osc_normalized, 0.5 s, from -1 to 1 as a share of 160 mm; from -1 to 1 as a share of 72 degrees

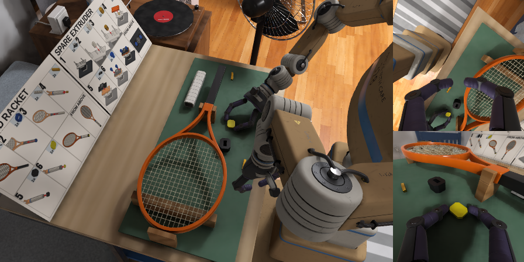R 450 -61 20, 54 72 -44, 80 -60 0, 38, tips 0 -28 146, 0 27 146. L 330 248 179, 0 0 -100, 82 57 0, 18, tips 0 18 130, 0 -17 130. Base. Camera 366 660 975, 17 -55 -82, -96 -30 0

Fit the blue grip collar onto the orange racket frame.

[0.004, 0.000, 0.013, 0.000, 0.000, 0.000, 0.29, 0.000, -0.006, 0.000, 0.000, 0.000, 0.000, 0.000, 0.000, 0.000, 0.000, 0.000, 0.000, 0.71, 0.000, 0.000, 0.000, 0.000, 0.000, 0.000, 0.000, 0.000, 0.000]
